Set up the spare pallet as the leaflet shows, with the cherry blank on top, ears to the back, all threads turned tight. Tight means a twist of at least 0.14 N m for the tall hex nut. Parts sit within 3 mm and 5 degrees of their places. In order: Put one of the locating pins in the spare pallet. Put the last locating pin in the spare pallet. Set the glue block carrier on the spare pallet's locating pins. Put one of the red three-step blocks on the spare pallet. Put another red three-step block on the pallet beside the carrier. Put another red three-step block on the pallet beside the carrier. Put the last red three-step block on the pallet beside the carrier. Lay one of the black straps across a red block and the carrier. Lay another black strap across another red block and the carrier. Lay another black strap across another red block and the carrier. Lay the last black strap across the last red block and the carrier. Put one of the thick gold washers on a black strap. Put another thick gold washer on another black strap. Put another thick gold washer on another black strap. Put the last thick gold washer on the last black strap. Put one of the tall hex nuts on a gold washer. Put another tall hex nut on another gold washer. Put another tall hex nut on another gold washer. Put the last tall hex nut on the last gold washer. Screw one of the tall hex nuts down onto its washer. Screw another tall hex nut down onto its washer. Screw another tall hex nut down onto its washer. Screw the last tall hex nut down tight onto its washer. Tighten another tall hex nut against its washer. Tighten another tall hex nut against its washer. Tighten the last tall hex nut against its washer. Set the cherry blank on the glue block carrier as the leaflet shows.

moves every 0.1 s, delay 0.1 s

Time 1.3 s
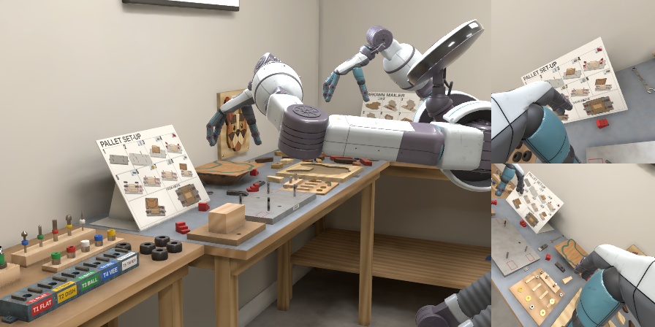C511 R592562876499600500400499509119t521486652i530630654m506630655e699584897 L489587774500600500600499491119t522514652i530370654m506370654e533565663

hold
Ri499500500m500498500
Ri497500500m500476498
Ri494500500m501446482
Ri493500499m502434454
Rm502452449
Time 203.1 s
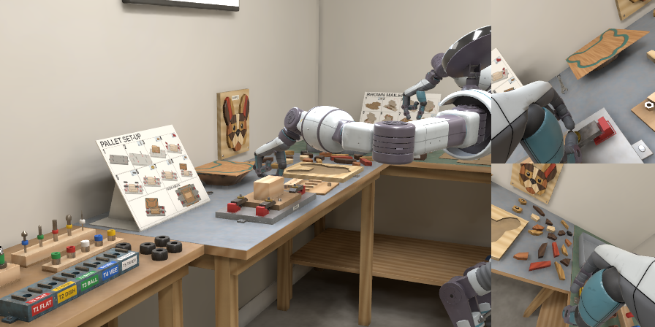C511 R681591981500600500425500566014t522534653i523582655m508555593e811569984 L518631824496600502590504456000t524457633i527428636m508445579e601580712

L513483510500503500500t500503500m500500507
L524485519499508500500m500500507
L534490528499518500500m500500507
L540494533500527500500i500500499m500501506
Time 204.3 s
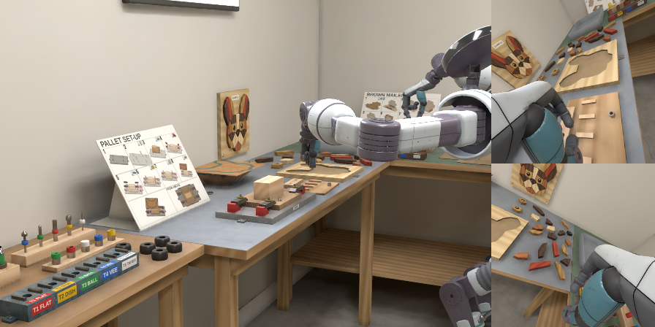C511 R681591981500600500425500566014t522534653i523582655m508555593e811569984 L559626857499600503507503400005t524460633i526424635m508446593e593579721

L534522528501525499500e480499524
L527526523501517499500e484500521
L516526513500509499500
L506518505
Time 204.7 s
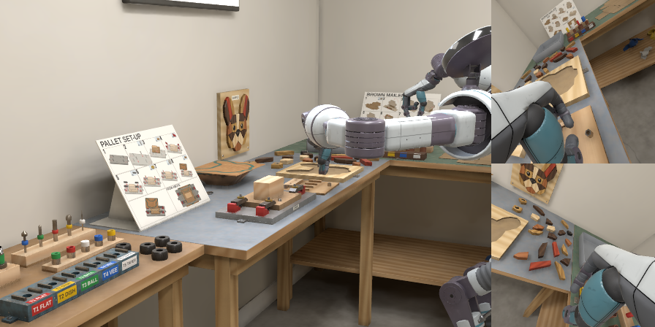C511 R681591981500600500425500566014t522534653i523582655m508555593e811569984 L572635868500600504475503403005t524460633i526424635m508446593e584579731

L501510500
hold
L500500500
hold
L501501500
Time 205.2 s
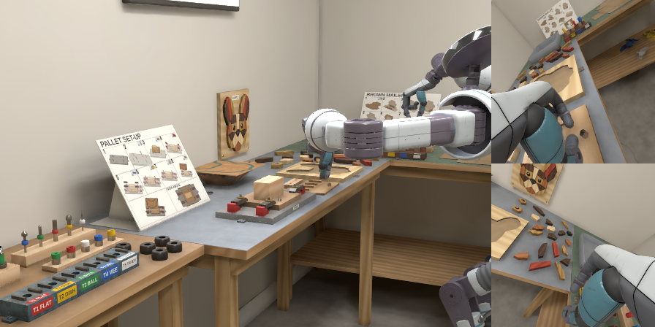C511 R681591981500600500425500566014t522534653i523582655m508555593e811569984 L573639868501600504474504403005t524460633i526424635m508446593e583580732

L506503499
L511506497
L511510497500499500500
L508511498
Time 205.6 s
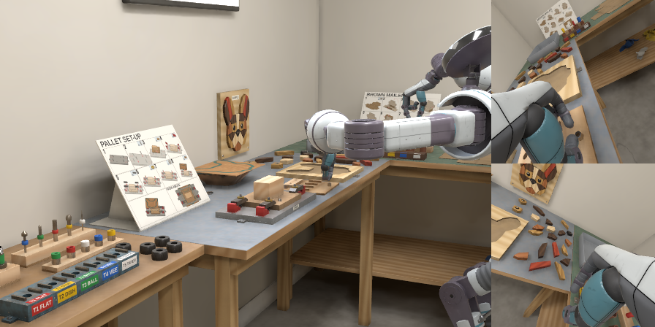C511 R681591981500600500425500566014t522534653i523582655m508555593e811569984 L576641868501600504474504403005t524460633i526424635m508446593e584580732

L503510500
L500507500
L500504500
hold
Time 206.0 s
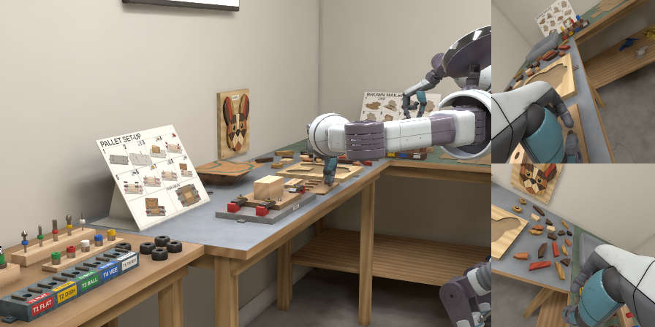C511 R681591981500600500425500566014t522534653i523582655m508555593e811569984 L577644867501600504475504403005t524460633i526424635m508446593e584581731

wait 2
Lt500497500i500503500
L500500500500501500500t500495500i500505500
hold
L500500500500500500500t500496500i500505500
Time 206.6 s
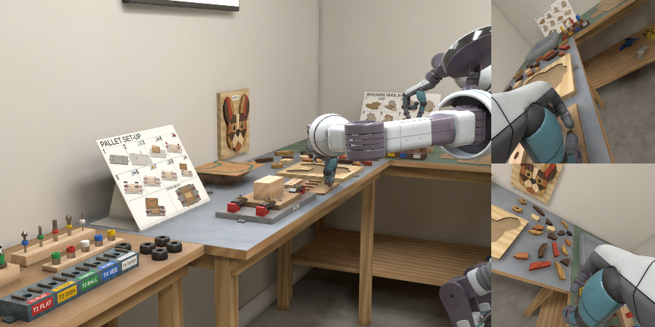C511 R681591981500600500425500566014t522534653i523582655m508555593e811569984 L577644867501600504475504403001t524457633i527426635m508446593e584581731

Lt500501500i500501500
Lt501499499i501502499m500500499
Lt501497497i501504497m500500496
Lt501495497i501505497
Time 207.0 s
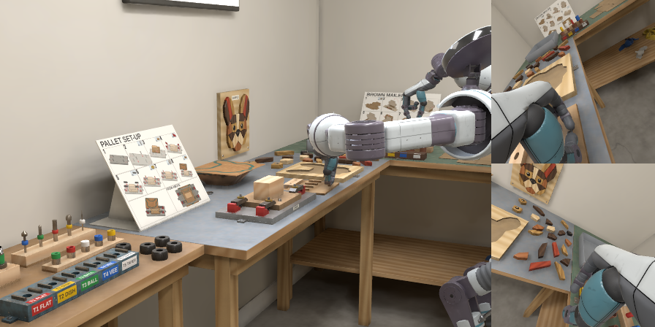C511 R681591981500600500425500566014t522534653i523582655m508555593e811569984 L577644867501600504475504403000t524456633i527428636m508446592e584581731

L500497500m500500496
L500493500t501494498i501505498m500500496
L500486500500499500500m500500496
L498479497500498500500m500500496
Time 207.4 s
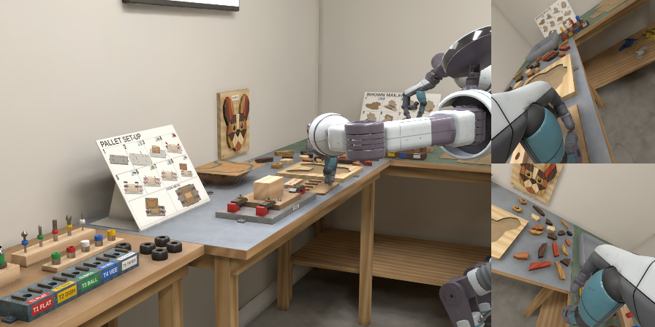C511 R681591981500600500425500566014t522534653i523582655m508555593e811569984 L577643867501600504475504403000t524457633i527429635m509446587e584581731

L492471488500492500500
L485467477500485500500m500500496
L479470468500477500500
L475478463500470500500m500500497
